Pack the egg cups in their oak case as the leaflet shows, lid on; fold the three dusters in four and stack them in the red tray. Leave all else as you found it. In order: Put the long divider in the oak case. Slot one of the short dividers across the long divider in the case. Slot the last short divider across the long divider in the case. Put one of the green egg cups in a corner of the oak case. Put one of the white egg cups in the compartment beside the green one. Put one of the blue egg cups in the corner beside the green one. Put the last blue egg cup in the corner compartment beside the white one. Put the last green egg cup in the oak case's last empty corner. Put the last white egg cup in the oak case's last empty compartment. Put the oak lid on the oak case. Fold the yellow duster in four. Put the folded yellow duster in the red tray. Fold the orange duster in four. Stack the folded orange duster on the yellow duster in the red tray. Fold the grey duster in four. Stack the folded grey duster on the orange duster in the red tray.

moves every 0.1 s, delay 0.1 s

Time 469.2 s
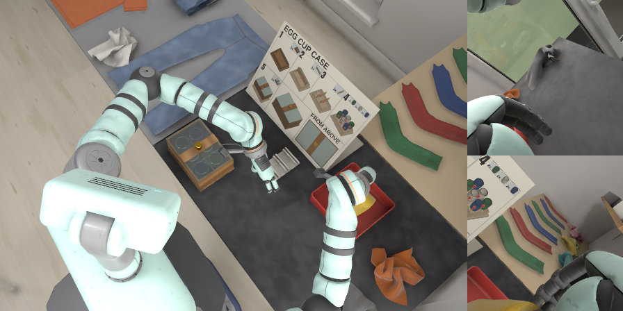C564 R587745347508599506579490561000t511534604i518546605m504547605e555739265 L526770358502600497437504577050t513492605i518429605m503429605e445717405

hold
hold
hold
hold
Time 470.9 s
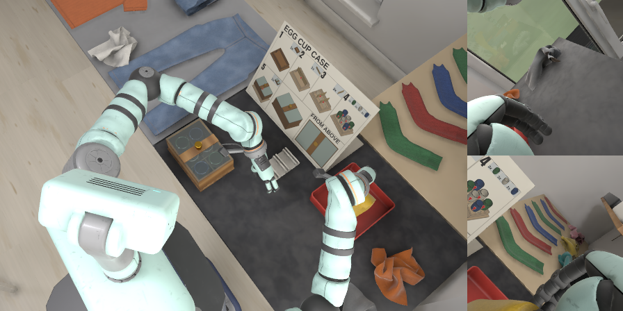C564 R587745346509599506578489562000t511534604i518546605m504547605e554740265 L526770358502600497437504577050t513492605i518429605m503429605e445717405

R496501496500492500500
R495502495501492500500
R495502495500491500500
R497503496500491500500
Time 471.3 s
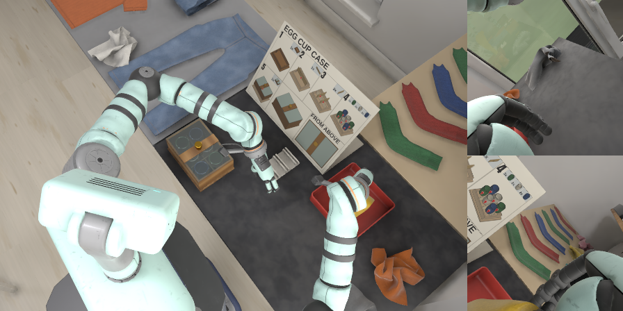C564 R585746345508599508571489570000t512534604i518546605m504547605e555741261 L526770358502600497437504577050t513492605i518429605m503429605e445717405

R498504498500492501500
R500505499500494501500
R502506501501497500500
R504509503
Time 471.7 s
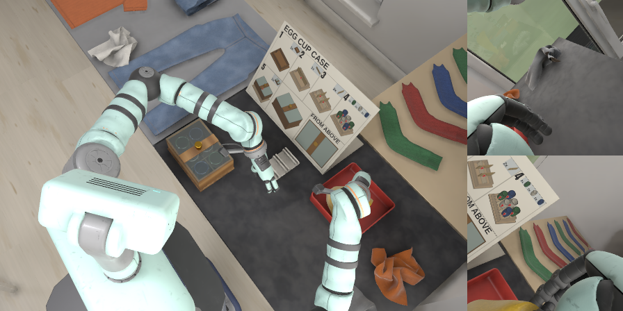C564 R585749345506599508562489578000t512534604i518546605m504547605e555742258 L526770358502600497437504577050t513492605i518429605m503429605e445717405

R507511504
R508511505501501499500
R508511506
R508511506501502499500
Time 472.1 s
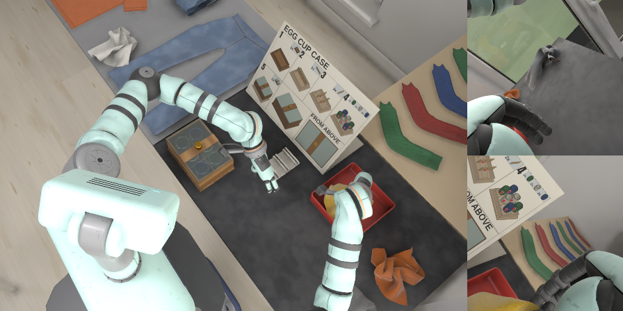C564 R588754347507599509562488578000t512534604i518546605m504547605e555742259 L526770358502600497437504577050t513492605i518429605m503429605e445717405

R508511506501502499500
R508511506501502499500
R509511506502503498500
R509510506502503498500
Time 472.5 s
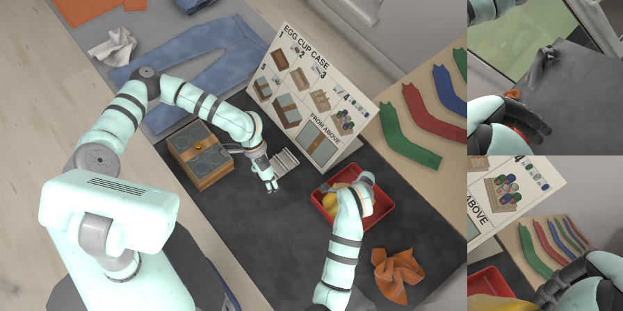C564 R592759350508599510564487576000t512534604i518546605m504547605e554743260 L526770358502600497437504577050t513492605i518429605m503429605e445717405

R509510506501503499500
R509511506501503499500
R508511506501503499500
R508510506501503499500
